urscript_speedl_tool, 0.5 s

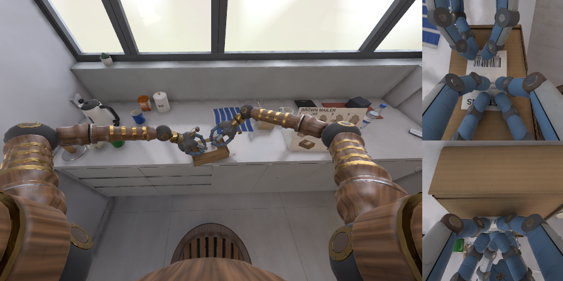R 21 733 566, -65 74 -19, -29 -47 -83, 17, tips 0 -18 179, 21 1 180, 0 19 179, -19 0 179. L -51 735 521, 67 72 19, 69 -50 -53, 17, tips 0 19 179, 19 0 179, 1 -18 178, -19 0 178. Base. Head 0 52. Camera 828, 0 79 62, 100 0 0

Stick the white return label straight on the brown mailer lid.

speedl(in_tool([-0.009, 0.012, -0.019, 0.00, 0.00, 0.00]), a=5) # right
rq_move(219) # right
set_thumb([0.000, 0.002, -0.002]) # right
set_index([-0.006, -0.001, -0.001]) # right
set_middle([0.000, 0.000, 0.000]) # right
set_ring([0.000, 0.000, 0.000]) # right
speedl(in_tool([-0.003, -0.003, 0.004, 0.00, 0.00, 0.00]), a=5) # left
rq_move(228) # left
set_thumb([0.000, 0.000, 0.000]) # left
set_index([0.000, 0.000, 0.000]) # left
set_middle([-0.002, -0.002, 0.002]) # left
set_ring([-0.001, -0.003, 0.002]) # left
set_base([0.000, 0.000, 0.000])
set_head([0.00, 0.00])
